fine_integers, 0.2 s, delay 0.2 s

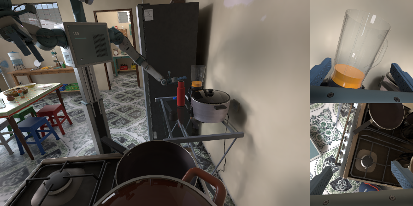R 439 -383 1381, 40 17 -90, 86 -41 30, 110. L 420 737 1026, 85 46 24, 40 -88 27, 110. Camera 1173 -497 1422, -63 65 -42, 74 67 -6
43873,-38294,138074,24837,16561,6691,11000,42026,73669,102648,-17051,-6997,-23301,11000

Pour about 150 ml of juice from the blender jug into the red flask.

43899,-38272,138069,24832,16557,6703,11000,44045,76324,97033,-20966,-4672,-19155,11000
